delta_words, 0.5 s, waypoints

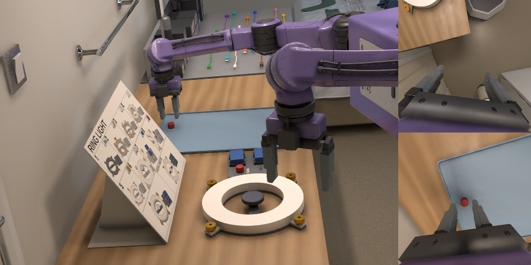R -190 817 1964, 0 100 0, 99 0 -17, 37. L 113 589 1054, 0 100 0, 88 0 -48, 94. Base. Camera 868, -5 41 91, 99 12 0

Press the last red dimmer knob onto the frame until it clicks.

R left 1 down 4 near 1 tipaway 0 L right 0 B500500500
